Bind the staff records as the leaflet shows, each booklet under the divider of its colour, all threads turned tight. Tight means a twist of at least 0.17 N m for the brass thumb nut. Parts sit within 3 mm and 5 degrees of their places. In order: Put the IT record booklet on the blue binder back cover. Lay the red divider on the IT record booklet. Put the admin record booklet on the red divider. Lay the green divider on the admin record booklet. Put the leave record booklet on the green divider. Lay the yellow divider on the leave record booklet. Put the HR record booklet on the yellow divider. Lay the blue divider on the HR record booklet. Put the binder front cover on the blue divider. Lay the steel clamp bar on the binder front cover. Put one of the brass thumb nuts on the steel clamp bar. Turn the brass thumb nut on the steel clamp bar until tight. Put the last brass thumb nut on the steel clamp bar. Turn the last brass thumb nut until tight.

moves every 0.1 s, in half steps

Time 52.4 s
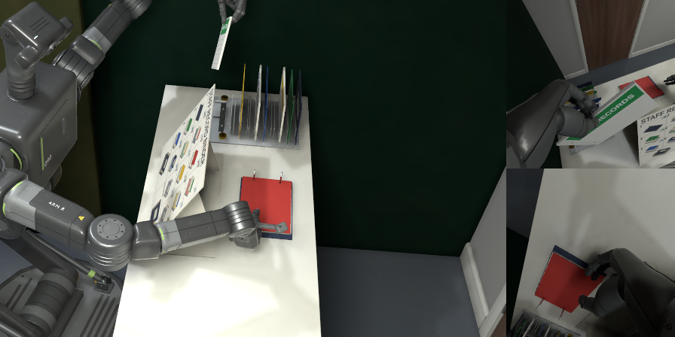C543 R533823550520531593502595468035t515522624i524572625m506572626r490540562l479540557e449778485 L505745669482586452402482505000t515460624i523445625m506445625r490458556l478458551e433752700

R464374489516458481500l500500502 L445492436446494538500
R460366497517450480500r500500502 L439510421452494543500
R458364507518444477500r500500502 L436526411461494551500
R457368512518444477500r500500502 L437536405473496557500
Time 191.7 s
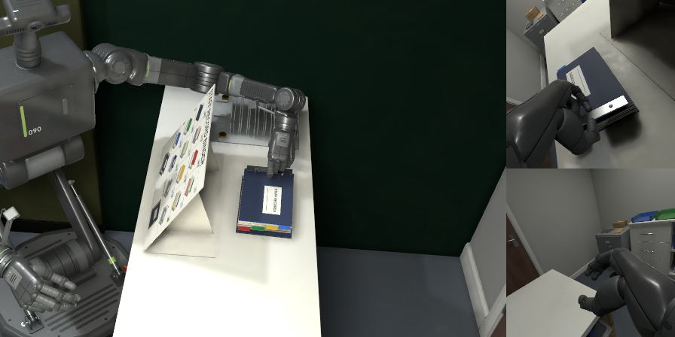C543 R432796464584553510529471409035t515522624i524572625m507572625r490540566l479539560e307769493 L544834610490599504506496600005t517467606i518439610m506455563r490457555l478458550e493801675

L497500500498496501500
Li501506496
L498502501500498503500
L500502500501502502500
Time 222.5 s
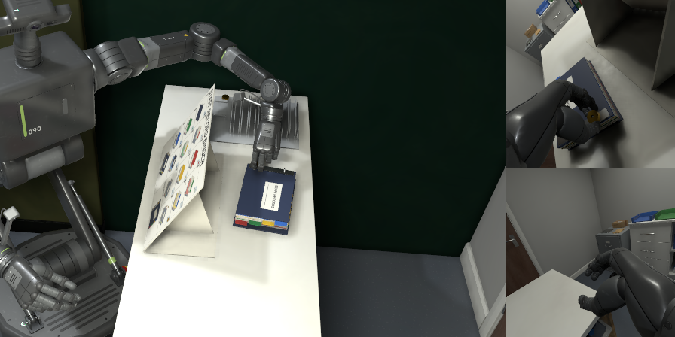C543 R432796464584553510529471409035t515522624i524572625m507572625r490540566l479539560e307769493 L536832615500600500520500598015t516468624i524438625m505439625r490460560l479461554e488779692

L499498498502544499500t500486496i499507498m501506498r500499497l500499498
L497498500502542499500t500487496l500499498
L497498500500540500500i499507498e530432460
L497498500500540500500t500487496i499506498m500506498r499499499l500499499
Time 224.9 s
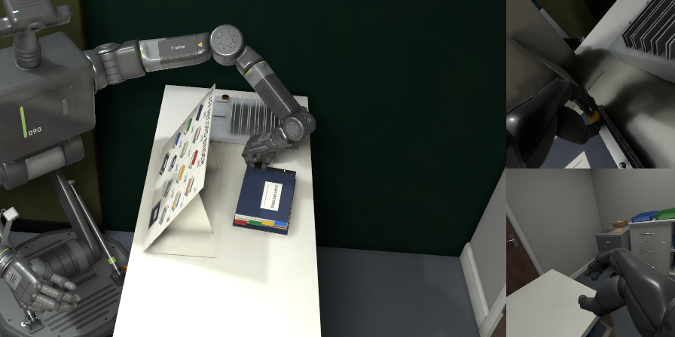C543 R431796464584553510529471409035t515522624i524572625m507572625r490540566l479539560e307769493 L536832615500600500596500471018t515470624i524437625m506437625r490457556l478458551e507752648

L498498501499406498500t501501500i500498500m500498500
L500498503499390498500t501502500i499498500m500498500e491508569
L500498503500390500500t501502500i500498500m500497500
L498498501498400501500i500498500
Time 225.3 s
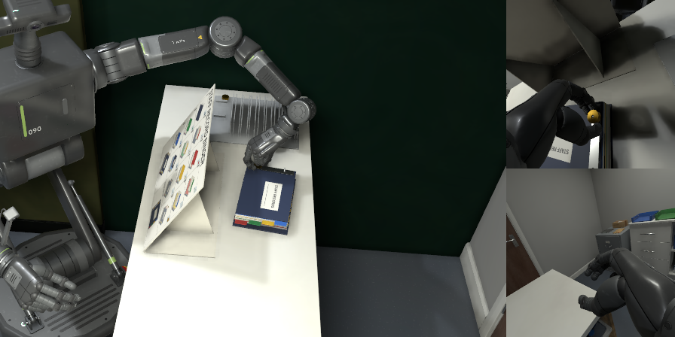C543 R432796464584553510529471409035t515522624i524572625m507572625r490540566l479539560e307769493 L536832615501600501595499531023t516472624i524434625m506435625r490457556l478458551e505753660

L497498500498412501500i500499500
L497496500500424500500
L498498501500434500500m500499500r500500501l500500501
L498498501499440498500r500502502
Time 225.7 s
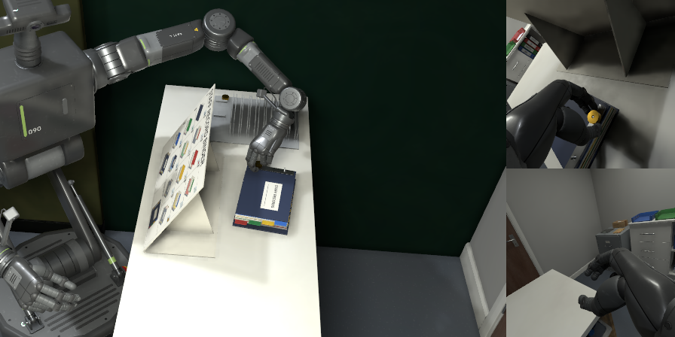C543 R432796464584553510529471409035t515522624i524572625m507572625r490540566l479539560e307769493 L536832615500600500562500578024t516473624i524433625m506434625r490457556l478458551e499757676

L498498501499444498500m500499500r500502502l500501501
L497496500500444500500t499501500r500503503l501503503
L497498500500442500500r500501506l500501503
L499498498500440500500l501502503
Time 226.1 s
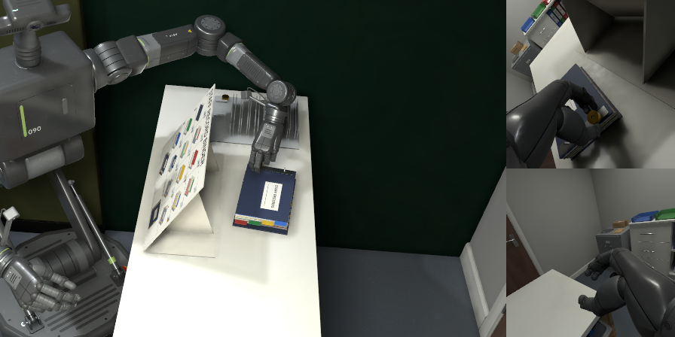C543 R432796464584553510529471409035t515522624i524572625m507572625r490540566l479539560e307769493 L536832615500600500529500596025t515473624i524433625m506433625r490460562l478460554e492771688

L499498498500438500500i500499500l501500505
L500496500500434500500r500500502
L498498501500430500500r500500502
L498498501500422500500r500500502
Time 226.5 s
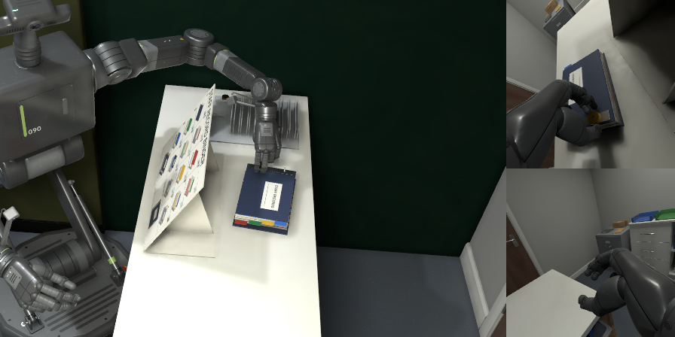C543 R431796464584553510529471409035t515522624i524572625m507572625r490540566l479539560e307769493 L536832615500600500484500599026t515474624i524433625m506433625r490460565l479461559e484786695

L497498500500416500500l500500501
L499498498500428500500
L499496498500458500500
L500498500
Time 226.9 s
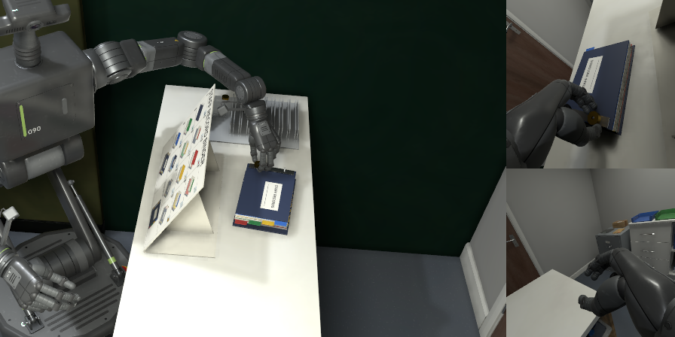C543 R431796464584553510529471409035t515522624i524572625m507572625r490540566l479539560e307769493 L536832615500600500448500585026t515474624i524433625m506433625r490460566l479461560e479790699

hold
hold
Le502488503
Le505476504
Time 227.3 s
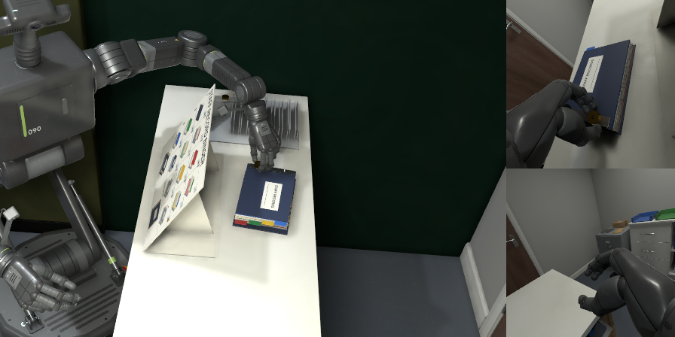C543 R431796464584553510529471409035t515522624i524572625m507572625r490540566l479539560e307769493 L536832615500600500448500585026t515474624i524433625m506433625r490460566l479461560e479790699

Le506466505
Le505466506
hold
Le502482503
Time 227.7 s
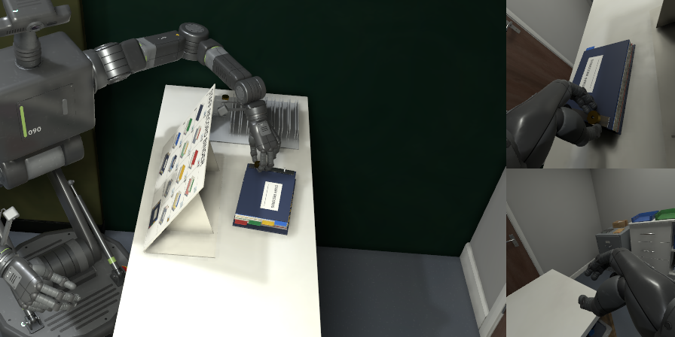C543 R431796464584553510529471409035t515522624i524572625m507572625r490540566l479539560e307769493 L536832615500600500448500585026t515474624i524433625m506433625r490460566l479461560e480784700

hold
hold
hold
Lt500497500i500504500m500504500
L500498500500504500500t500496500m500505500
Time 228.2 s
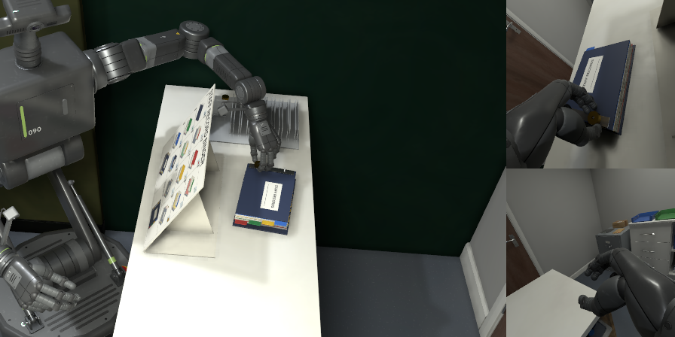C543 R431796464584553510529471409035t515522624i524572625m507572625r490540566l479539560e307769493 L536832615500600500448500585025t515473624i524433625m506434625r490460566l479461560e480783700

L499498498500516500500i500504500m500505500
L499498498500532500500t500501500i500499500m500501500
L499500498500550500500t501492498i499503499m500503498r500500499l500500499
L500498500500560500500t502480493i499508497m500508496r500500497l500500497
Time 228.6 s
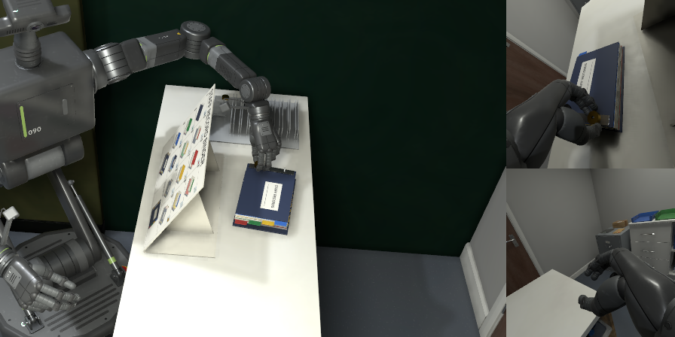C543 R431796464584553510529471409035t515522624i524572625m507572625r490540566l479539560e307769493 L536832615500600500465500594020t515471624i523436625m506437625r490460566l479461559e481782699

L500498500500562500500t503470488i498514495m499513493l501500497
L499496498500558500500t501475491i499511497m499511495r500500497
L499496498499558498500t500479493i498509497m499510496r500500497l501499498
L499496498499558498500t500477491i498510497m500511496l501500498
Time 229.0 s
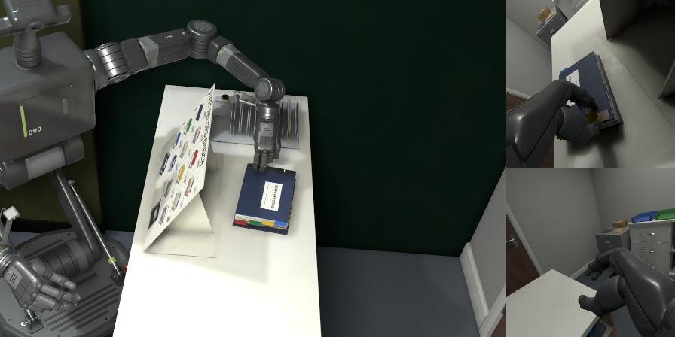C543 R432796464584553510529471409035t515522624i524572625m507572625r490540566l479539560e307769493 L536832615499600500503500600016t516469624i524438625m505439624r490460562l479460556e487778694

L499496498500558500500t500479492i498508497m500509496r500500497l500500498
L499496498502558499500t500481494m500508497l500500498
L499496498502558499500t500479493i499509497m500509496r500499497l500500498
L499498498500558500500t499483494i499508498m500508497l500499498
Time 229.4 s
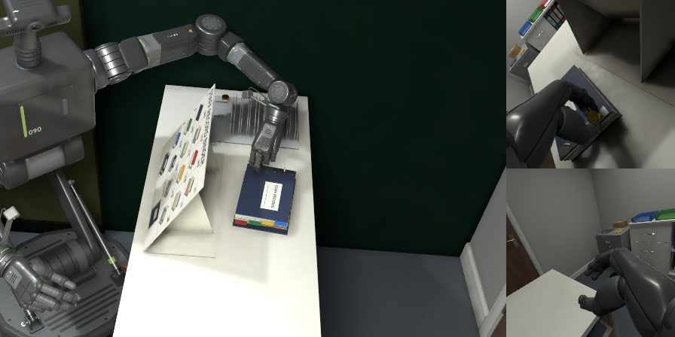C543 R432796464584553510529471409035t515522624i524572625m507572625r490540566l479539560e307769493 L536832615500600500541500591016t516469624i523438625m505438625r490460559l479460553e494768686

L499498498500558500500t499480493i499509497m500509496l500499498
L499498498500560500500t499484495i499507498m501507497r500499499
L499498498500562500500t499482493i499509497m501509496l500499499
L499498498500566500500t499479493i498510497m500510496r499499499
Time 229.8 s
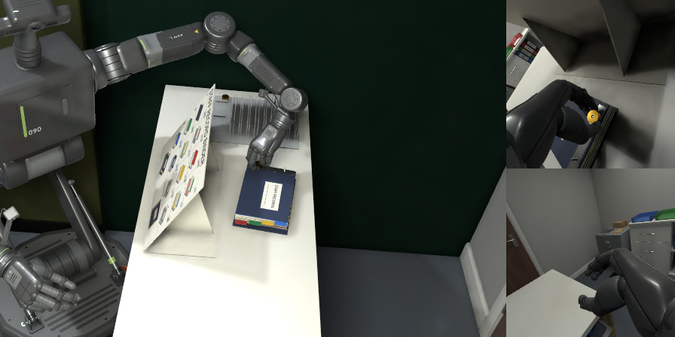C543 R432796464584553510529471409035t515522624i524572625m507572625r490540566l479539560e307769493 L536832615500600500569500572016t516469624i524438625m506438625r490459557l479459552e500759674

L497498500500572500500t499478492m499511495r499499499
L497496500500580497500i498510496r499499499
L499498498500592497500r500498499
L499498498500596500500
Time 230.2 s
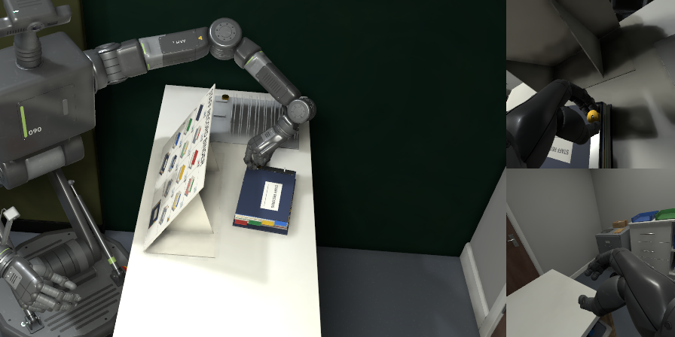C543 R432796464584553510529471409035t515522624i524572625m507572625r490540566l479539560e307769493 L536832615500600500597500523016t515468624i524438624m505438625r490458556l478459551e505756660

L499496498501568502500
L497496500500532500500t500477491i498511496
L498496501502508499500
Lt500480493i498510497m500510496
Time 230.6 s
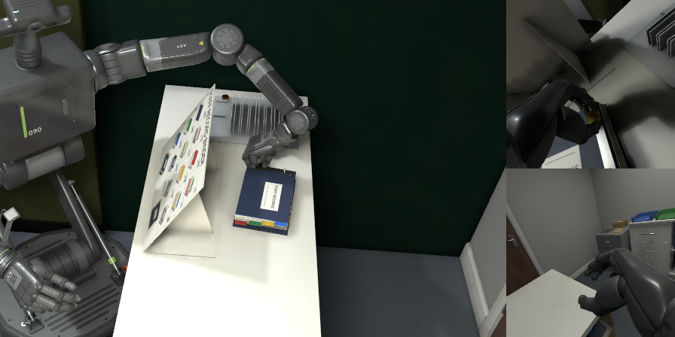C543 R432796464584553510529471409035t515522624i524572625m507572625r490540566l479539560e307769493 L536832615500600500600500492015t515468623i524438624m505438625r490457556l478459551e506755653

Lt499485495i499507498m501508497
hold
Lt500486495
Lm500508497
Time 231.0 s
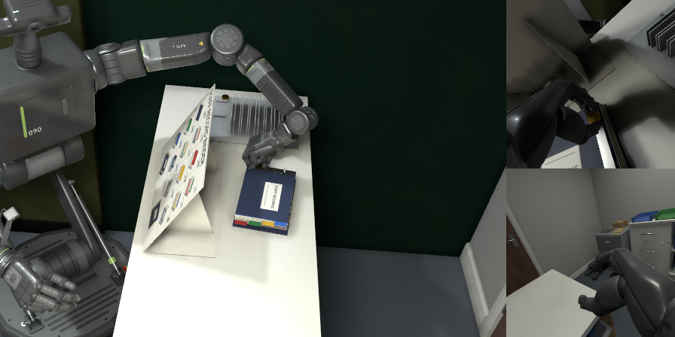C543 R432796464584553510529471409035t515522624i524572625m507572625r490540566l479539560e307769493 L536832615500600500600500492016t514469624i524438625m507437625r490457556l478459551e506755653

L497496502
hold
L498496504t501484495
hold
hold
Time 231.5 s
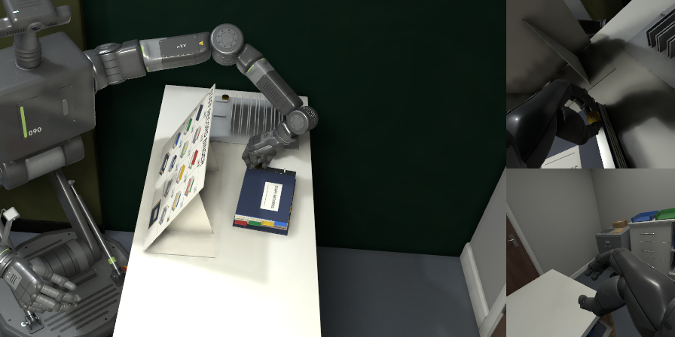C543 R432796464584553510529471409035t515522624i524572625m507572625r490540566l479539560e307769493 L536832615500600500600500492016t514469623i524439624m507437625r490457556l478459551e506755653

L497496502499478498500t501492498i499503499m500504498
L497496502499452498500t501500500i500499500m500501500
L498496504500420500500t500501500m500499500
L500496503500402500500t501501500i500498500m500498500
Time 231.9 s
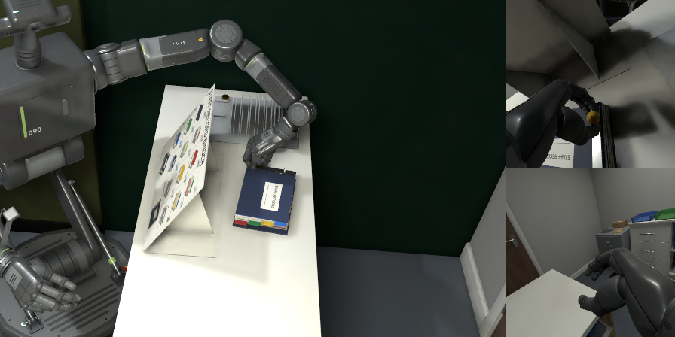C543 R432796464584553510529471409035t515522624i524572625m507572625r490540566l479539560e307769493 L536832616500600501596500528020t513471624i524437625m507435626r490457556l478459551e505756660

L498496501500398500500t501501500i500498500m500498500
L497496500500406500500
L497498500500416500500
L497498500499422498500
